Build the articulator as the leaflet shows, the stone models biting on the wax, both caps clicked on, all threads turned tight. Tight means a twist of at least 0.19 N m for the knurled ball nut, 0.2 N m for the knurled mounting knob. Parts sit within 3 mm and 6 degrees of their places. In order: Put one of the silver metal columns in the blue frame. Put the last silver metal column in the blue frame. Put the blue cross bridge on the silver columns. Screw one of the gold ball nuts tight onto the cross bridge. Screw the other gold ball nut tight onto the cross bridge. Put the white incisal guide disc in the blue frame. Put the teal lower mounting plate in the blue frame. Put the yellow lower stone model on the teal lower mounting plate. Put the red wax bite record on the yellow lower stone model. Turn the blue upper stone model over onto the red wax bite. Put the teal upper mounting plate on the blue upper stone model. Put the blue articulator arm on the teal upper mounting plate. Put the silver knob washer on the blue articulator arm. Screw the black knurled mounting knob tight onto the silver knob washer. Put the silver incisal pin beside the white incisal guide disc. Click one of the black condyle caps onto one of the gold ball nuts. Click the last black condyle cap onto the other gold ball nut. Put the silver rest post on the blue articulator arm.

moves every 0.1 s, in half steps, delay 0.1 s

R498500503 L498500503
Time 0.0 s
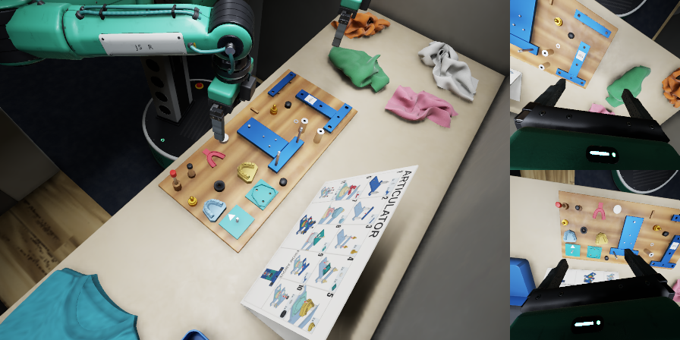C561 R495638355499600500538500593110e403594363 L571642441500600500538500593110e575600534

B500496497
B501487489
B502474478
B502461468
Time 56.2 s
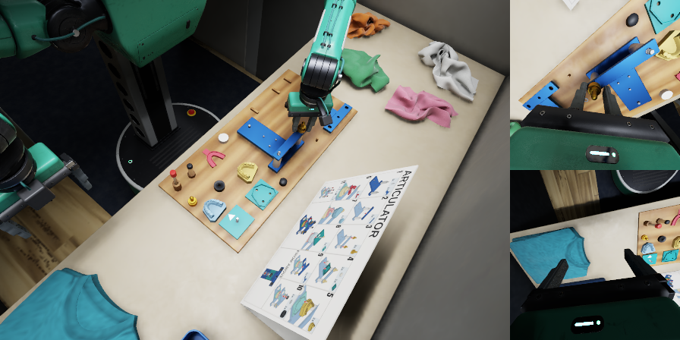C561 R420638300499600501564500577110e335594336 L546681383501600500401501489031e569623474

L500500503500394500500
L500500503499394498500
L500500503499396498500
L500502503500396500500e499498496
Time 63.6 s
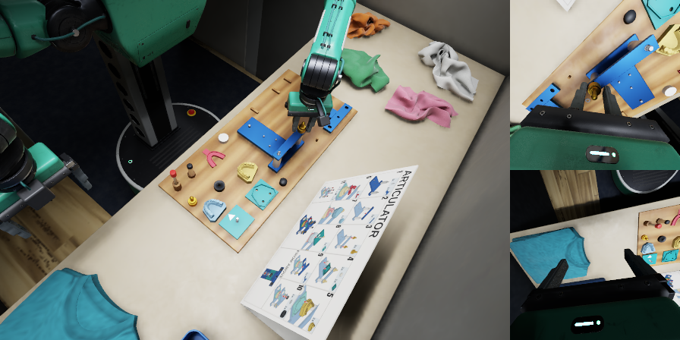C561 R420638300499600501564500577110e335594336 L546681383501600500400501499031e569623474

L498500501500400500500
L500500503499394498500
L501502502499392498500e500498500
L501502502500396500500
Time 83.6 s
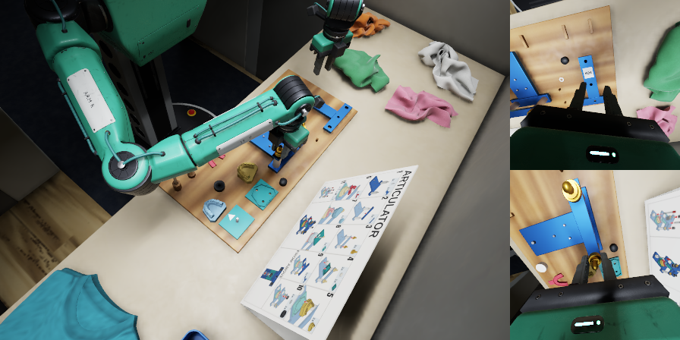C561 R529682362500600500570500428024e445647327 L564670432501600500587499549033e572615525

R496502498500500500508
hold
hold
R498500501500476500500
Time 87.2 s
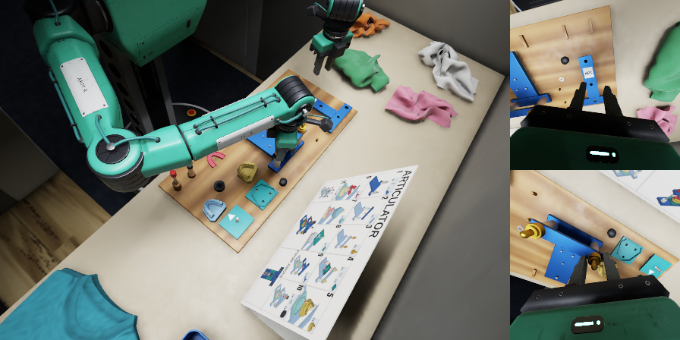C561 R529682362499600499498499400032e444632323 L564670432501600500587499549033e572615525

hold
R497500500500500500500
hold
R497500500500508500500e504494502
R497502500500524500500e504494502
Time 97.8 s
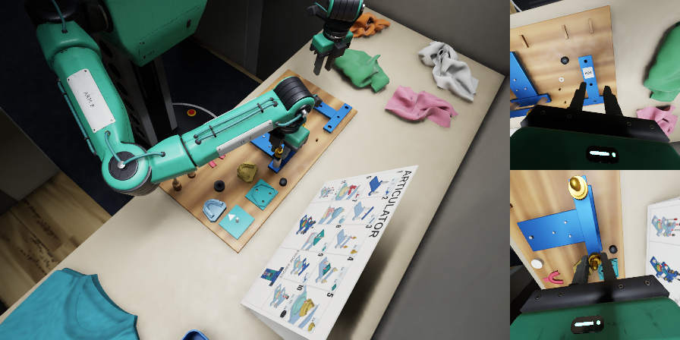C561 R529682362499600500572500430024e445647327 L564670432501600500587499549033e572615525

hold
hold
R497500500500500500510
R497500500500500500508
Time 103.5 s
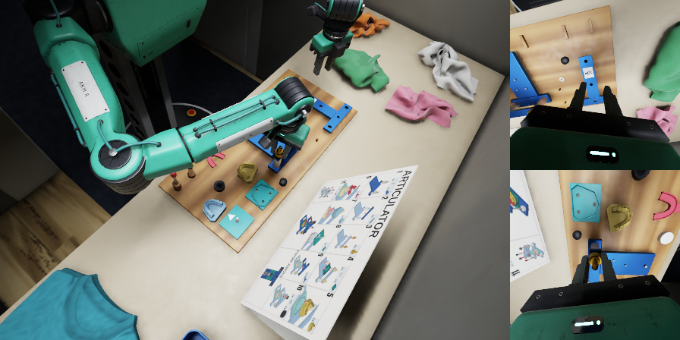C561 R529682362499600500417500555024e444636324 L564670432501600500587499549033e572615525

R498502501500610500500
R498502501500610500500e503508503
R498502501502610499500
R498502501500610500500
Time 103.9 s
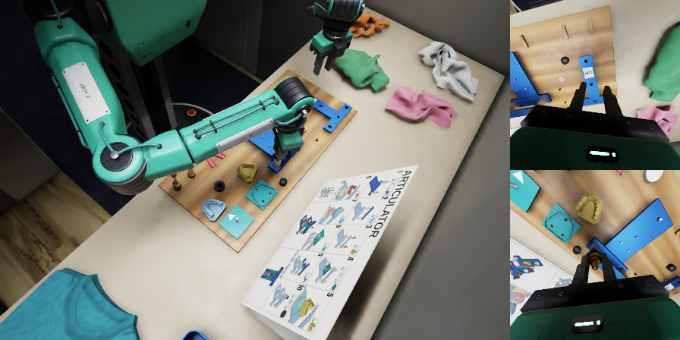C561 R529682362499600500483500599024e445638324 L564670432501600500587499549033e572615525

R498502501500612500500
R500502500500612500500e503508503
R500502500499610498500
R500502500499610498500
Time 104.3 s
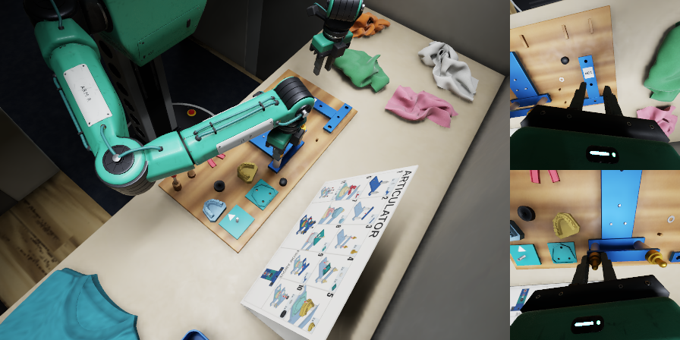C561 R529682362499600500561501579024e445640325 L564670432501600500587499549033e572615525

R499500498500610500500
R497500500500612500500e504510505
R497500500499610498500
R497500500499612498500
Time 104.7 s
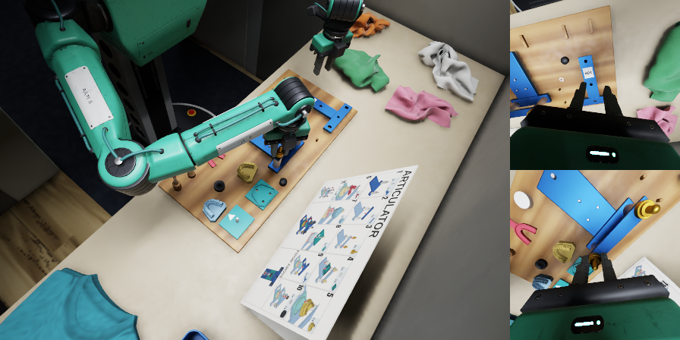C561 R529683362499600500598501520024e445643326 L564670432501600500587499549033e572615525

R497500500500612500500
R497500500500604500500e505512506
R497500500500564500500
hold
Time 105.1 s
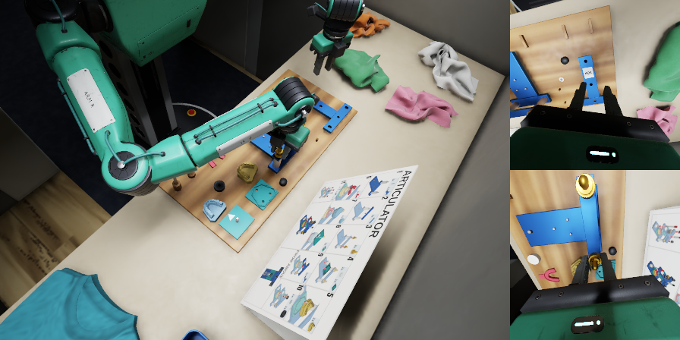C561 R529683362499600500581500442024e445647327 L564670432501600500587499549033e572615525

hold
hold
R497500500500500500510
R497500500500500500508
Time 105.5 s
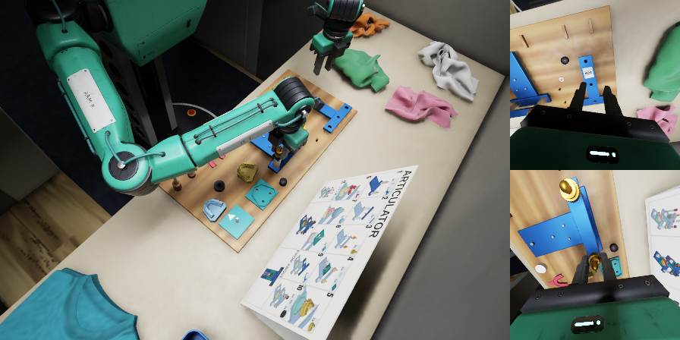C561 R529683362499600500569500427024e445647327 L564670432501600500587499549033e572615525

hold
hold
R498502501500476500500
R498502501500436500500
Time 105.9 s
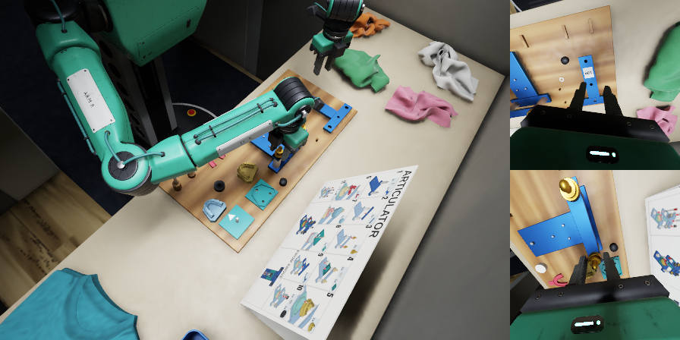C561 R529682362499600500569500427032e445647327 L564670432501600500587499549033e572615525

R498500501500406500500e498482494
R498500501502396499500
R497500500500394500500
R497502500500394500500
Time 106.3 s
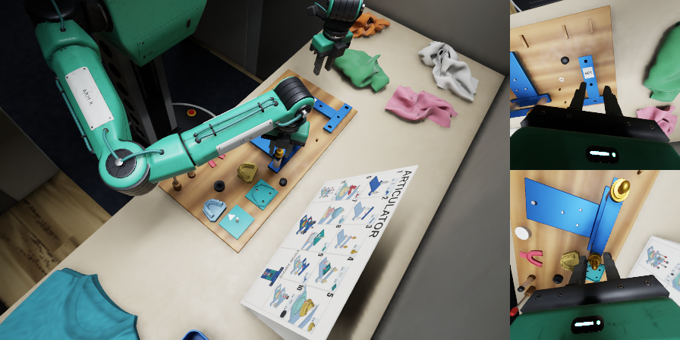C561 R529683362499600500599501489032e445644326 L564670432501600500587499549033e572615525

R498500501500396500500e499482496
R498500501500394500500
R497500500500394500500
R497502500500394500500
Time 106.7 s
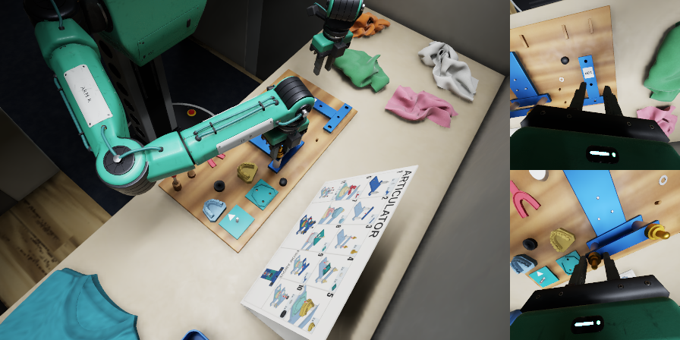C561 R529682362499600500578501563032e445641325 L564670432501600500587499549033e572615525

R497500500500396500500e500484497
R498500501500396500500
R498500501500394500500
R498502501500394500500
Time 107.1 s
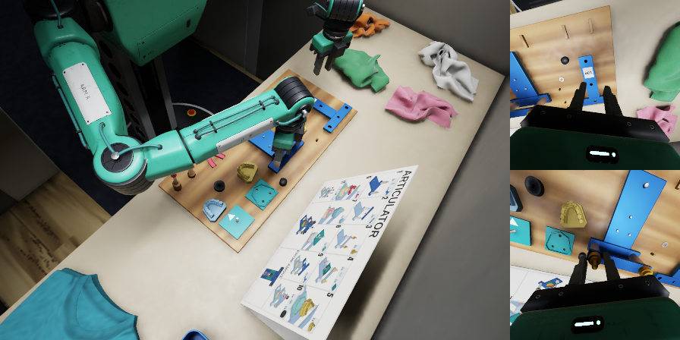C561 R529682362499600500521501598032e445639325 L564670432501600500587499549033e572615525

R497502500500394500500e500484497
R497502500500394500500
R497500500500396500500
R498500501500394500500
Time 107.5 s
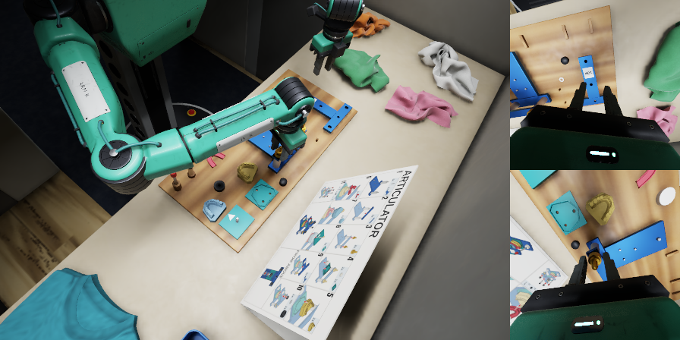C561 R529683362499600500438500578032e445636324 L564670432501600500587499549033e572615525

R498500501499394498500
R498500501499394498500e503490500
R497502500500394500500
R497502500500394500500
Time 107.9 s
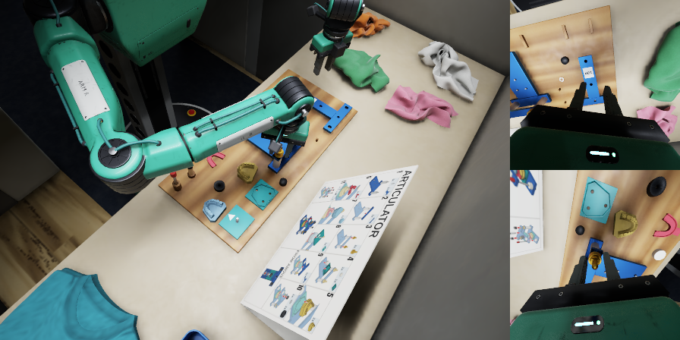C561 R529682362500600499401500511032e444635324 L564670432501600500587499549033e572615525

R497500500500396500500e503490500
R498500501500394500500
R498500501500394500500
R498502501500396500500e503490500
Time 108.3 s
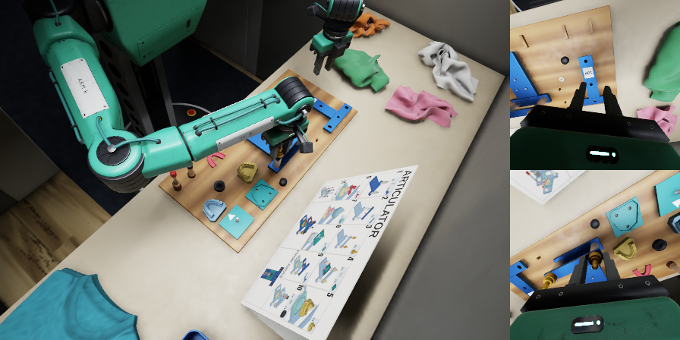C561 R529682362499600500422499437032e444633324 L564670432501600500587499549033e572615525

R497500500500396500500
R497500500500394500500
R497502500500418500500
R498502501502460499500
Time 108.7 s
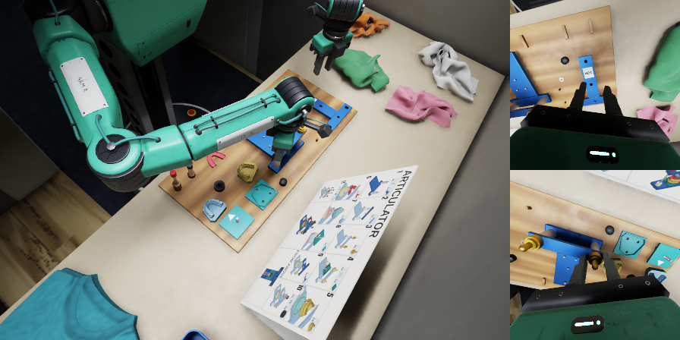C561 R529682362499600499488499401032e444632323 L564670432501600500587499549033e572615525

R498500501502490499500
hold
R497500500500500500468
hold
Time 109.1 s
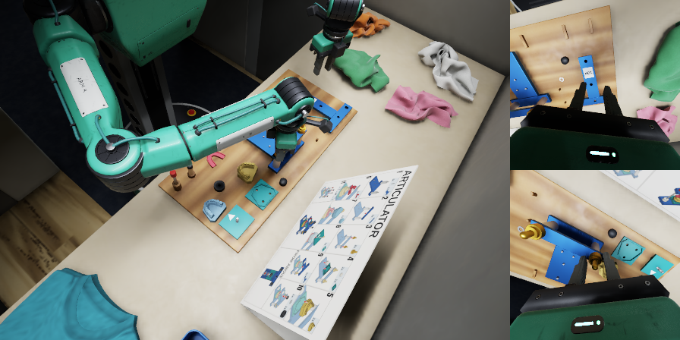C561 R529682362500600500497500400029e444632323 L564670432501600500587499549033e572615525

hold
hold
R498504501500510500500
R498506501500524500500
R498508501500548500500e504496502
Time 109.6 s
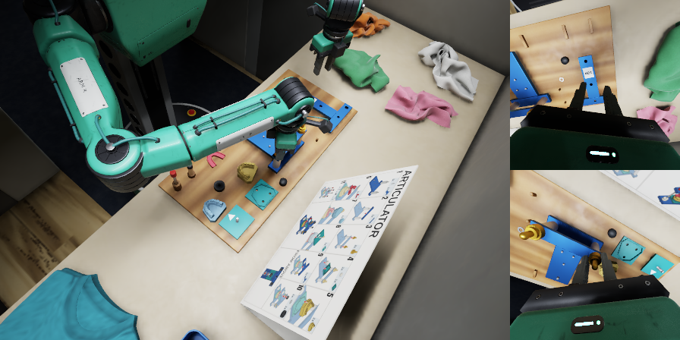C561 R529682362500600500495500400024e444632323 L564670432501600500587499549033e572615525

R498508501500578500500e500500500
R498508501500598500500
R498508501500604500500
R498508501500604500500
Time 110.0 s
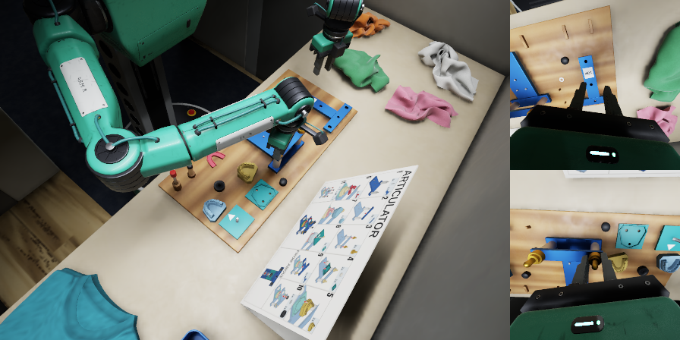C561 R529682362500600500454500411024e444632323 L564670432501600500587499549033e572615525

R498506501500604500500
R498506501500604500500e501504502
R498506501500604500500
R498506501500604500500
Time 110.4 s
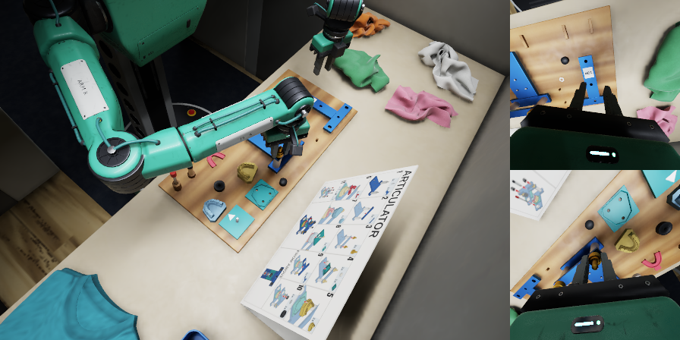C561 R529682362500600500403500477024e444634324 L564670432501600500587499549033e572615525

R498506501500604500500
R498506501500606500500e503510503
R498506501500604500500
R498506501502604499500
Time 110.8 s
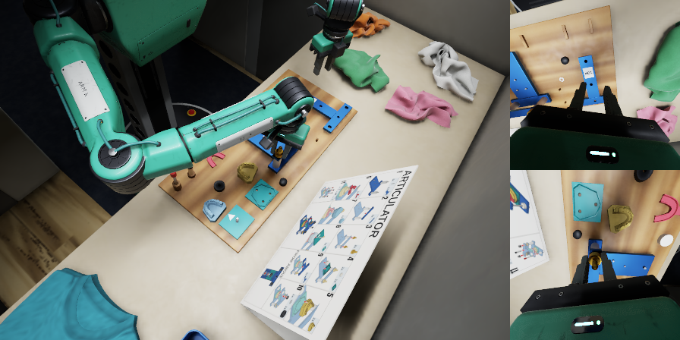C561 R529683362500600499414500552024e444636324 L564670432501600500587499549033e572615525

R498506501502606499500e501508502
R498506501500604500500
R498506501500604500500
R498506501502606499500
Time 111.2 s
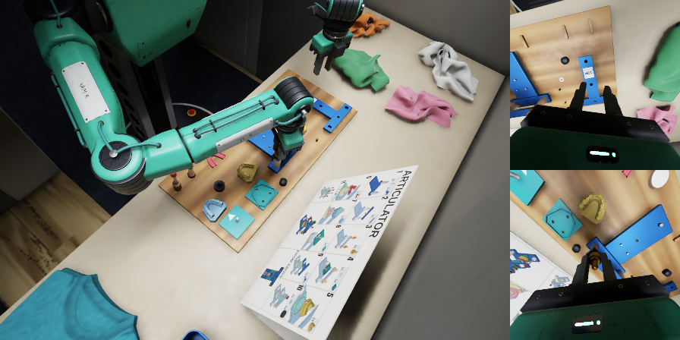C561 R529683362500600499474501597024e444637324 L564670432501600500587499549033e572615525

R498506501502606499500
R498506501502604499500e503508503
R498506501500604500500
R498506501502606499500
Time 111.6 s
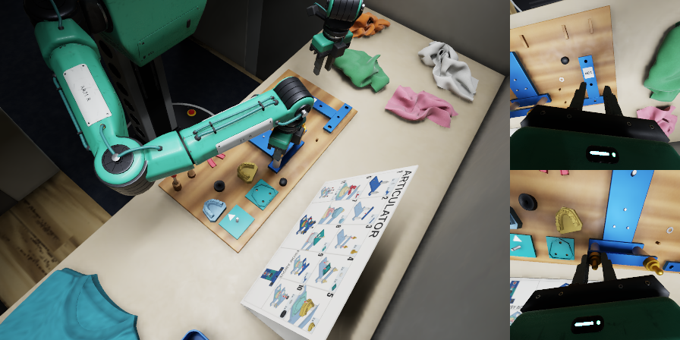C561 R529683362500600499549501587024e445640325 L564670432501600500587499549033e572615525

R498506501502604499500
R498506501502582499500
R498506501502542499500
hold
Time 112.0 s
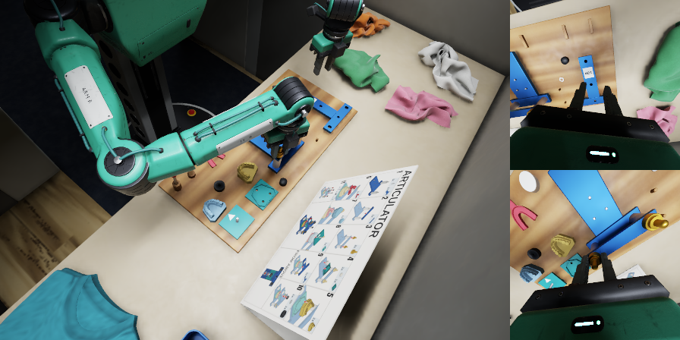C561 R529683362499600499594501535024e445643325 L564670432501600500587499549033e572615525

hold
R498506501500528500500
R498506501500552500500e501504502
R498506501500540500500
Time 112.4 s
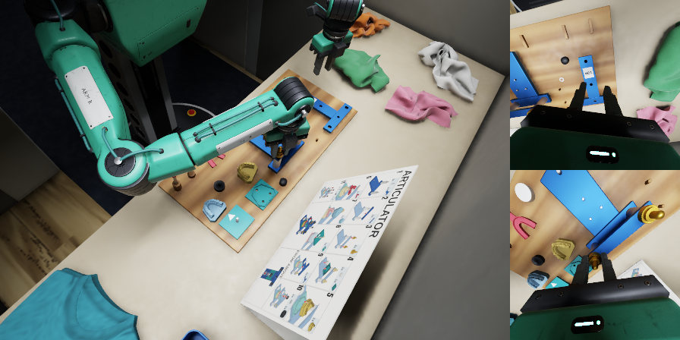C561 R529683362499600499597501523024e445644326 L564670432501600500587499549033e572615525

hold
hold
R497506500502520499500
R497506500502538499500
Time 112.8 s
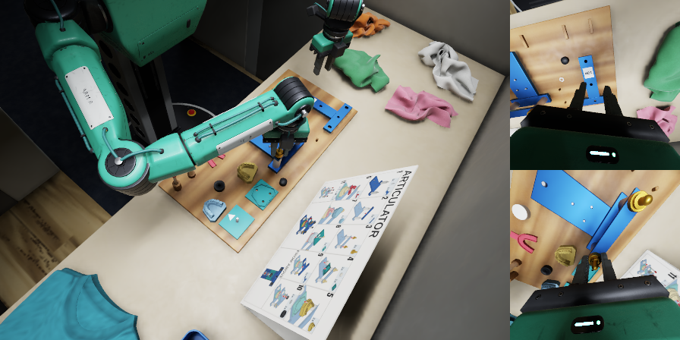C561 R529683362499600499600501506023e445644326 L564670432501600500587499549033e572615525

R499504498500528500500
hold
hold
R498504501500514500500
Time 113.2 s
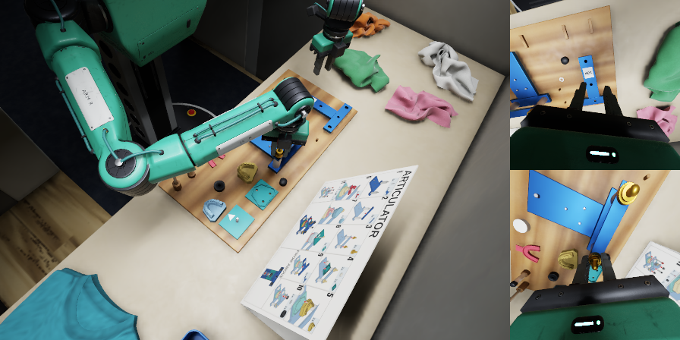C561 R529683362500600500599500489022e445645326 L564670432501600500587499549033e572615525

R498504501500522500500
R498504501500516500500
R497504500500508500500
hold
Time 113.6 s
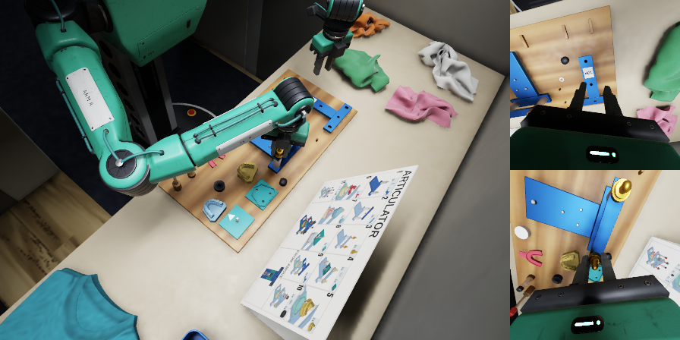C561 R529683362499600500598501480022e445645326 L564670432501600500587499549033e572615525

hold
R497504500500514500500
R497504500500522500500
R498504501500518500500
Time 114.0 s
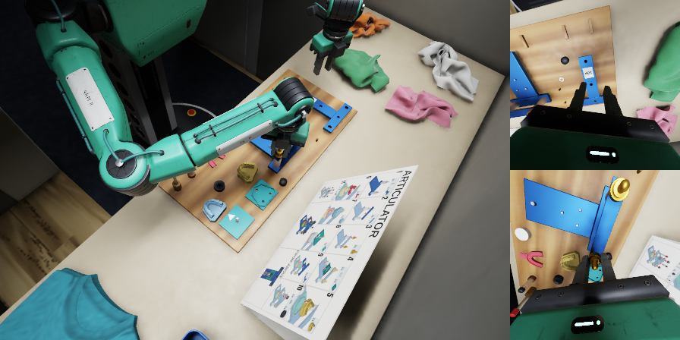C561 R529683362499600500597500476022e445645326 L564670432501600500587499549033e572615525

hold
hold
R497504500500504500511
hold
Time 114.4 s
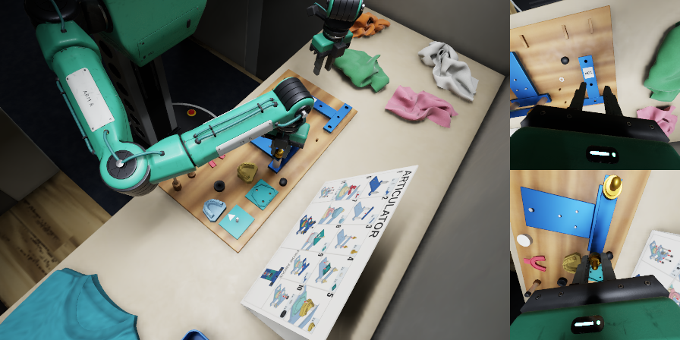C561 R529683362499600500595500470022e445646326 L564670432501600500587499549033e572615525

hold
hold
hold
hold
R498488501
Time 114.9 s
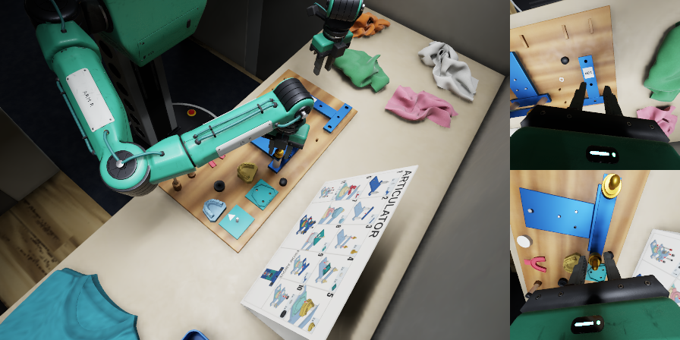C561 R529683362499600500595501468033e445646326 L564670432501600500587499549033e572615525

R498470501499498498500e505472496
R494444505499494498500e505442491
R482430510500486500500e497420484
R458454525500462500500e479432478
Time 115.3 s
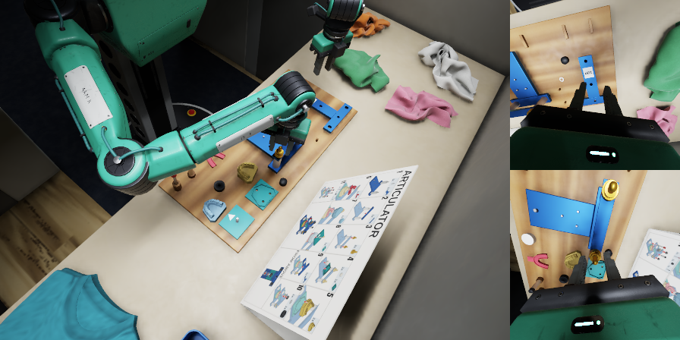C561 R529677362500600499595500470033e445640325 L564670432501600500587499549033e572615525

R434494539500440500500
R420528548501428502500
R420544548501426502515
R420552548501424502500
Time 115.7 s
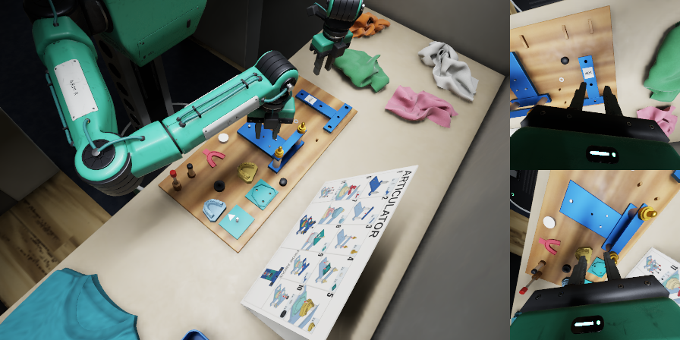C561 R517673370500600499600500508033e439633321 L564670432501600500587499549033e572615525

R420554548500424500500
R423552546500430500500e470520492
R429548543501434502500
R441540536501444502500
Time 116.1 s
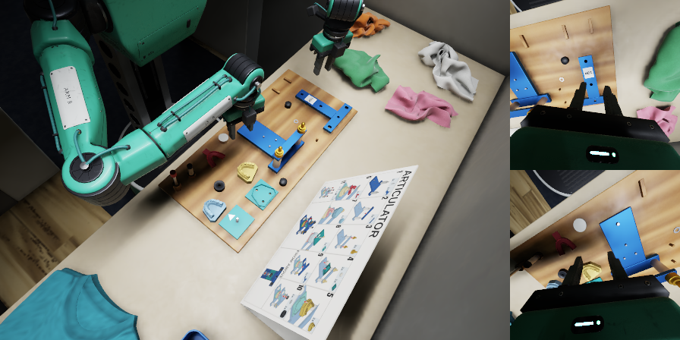C561 R502682378500600499584500554048e432639318 L564670432501600500587499549033e572615525

R455532527500458500500
R469522518500472500500
R479514512500482500500
hold
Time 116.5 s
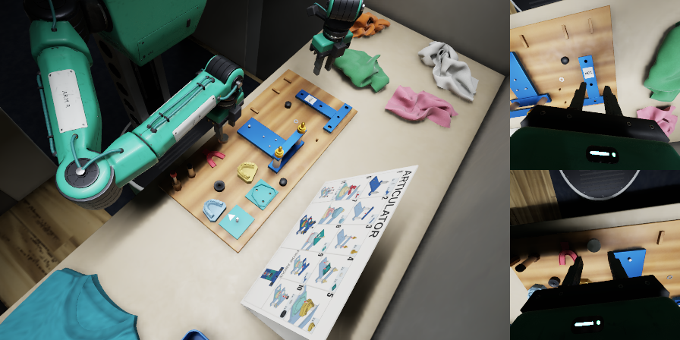C561 R490690386500600500557500582048e428642317 L564670432501600500587499549033e572615525

hold
R498502501501500502500
hold
hold
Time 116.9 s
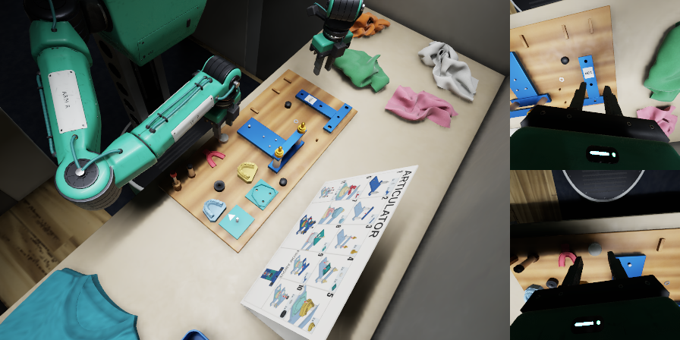C561 R489691386500600500554500584048e428643317 L564670432501600500587499549033e572615525

hold
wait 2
R497516500497500500500
R497532500
R498542501
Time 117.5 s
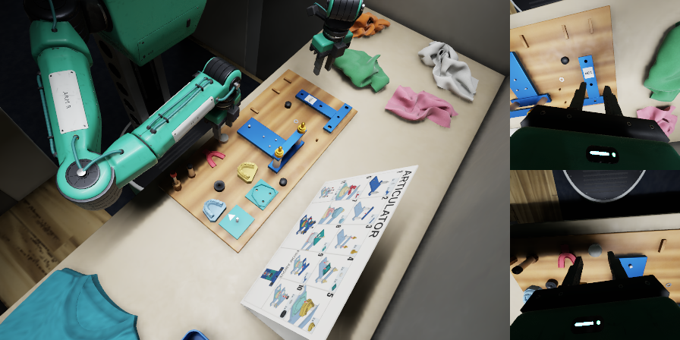C561 R489693386499600499554501584048e428643318 L564670432501600500587499549033e572615525

R498544501
R497538500
R496528501
R498514501
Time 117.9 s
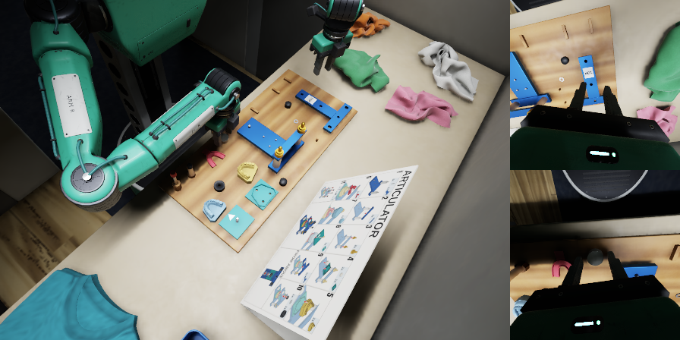C561 R489701386499600499554501584048e427648318 L564670432501600500587499549033e572615525

hold
hold
R498502501499500498460
R497502500499500498460
R497500500500500500460
